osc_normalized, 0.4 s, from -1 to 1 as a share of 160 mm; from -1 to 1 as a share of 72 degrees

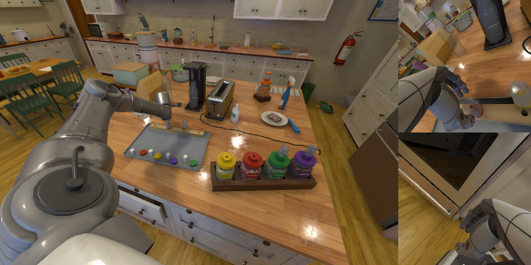R -20 -318 472, 0 0 -100, -93 -37 0, 30, tips 15 28 134, 25 74 135, 6 74 135, -11 74 131. L 684 693 1008, 0 0 -100, -62 -79 0, 46, tips 14 -20 134, 25 -82 135, 7 -82 135, -11 -43 71. Base. Head 35 40. Camera 123 51 1601, 63 44 -65, 57 -82 0

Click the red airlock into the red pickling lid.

[0.000, 0.000, 0.000, 0.000, 0.000, 0.000, 0.43, 0.000, 0.000, 0.000, 0.000, 0.000, 0.000, 0.000, 0.000, 0.000, 0.000, 0.000, 0.000, 0.000, -0.003, -0.116, 0.000, 0.000, 0.000, 0.10, 0.000, 0.000, 0.000, 0.000, 0.000, 0.000, 0.000, 0.000, 0.000, 0.000, 0.000, 0.000, 0.000, 0.000, 0.000, 0.000, 0.000]
